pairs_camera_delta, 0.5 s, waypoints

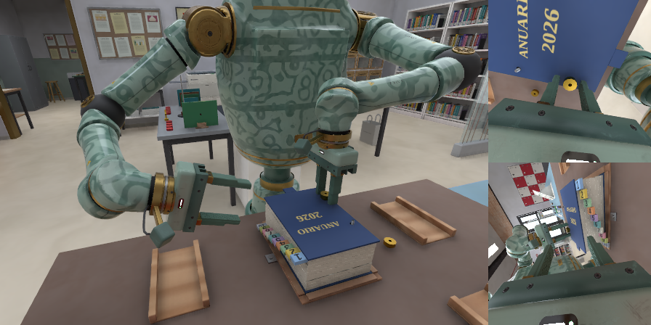R -11 74 454, 92 15 37, -27 91 30, 65. L 190 72 565, 3 92 39, -29 -37 88, 38. Base. Camera 403, -3 -92 -40

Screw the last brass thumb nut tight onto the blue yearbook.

R: position x=+0 y=+0 z=+0 | L: position x=+0 y=+0 z=+0 rotation rx=-1.9 ry=-58.6 rz=-24.8 | base forward=+0 left=+0 turn_left=+0.0
